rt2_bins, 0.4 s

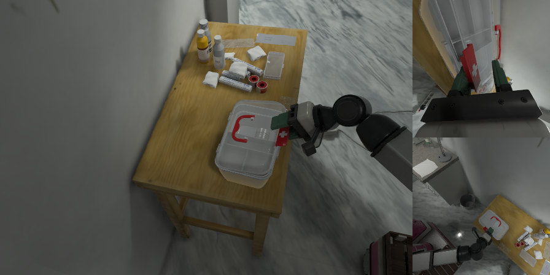R 426 728 157, -3 82 -57, 0 57 82, 41. Camera -63 733 845, 51 22 -83, 26 -96 -10

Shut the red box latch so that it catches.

0 125 114 103 128 124 131 143
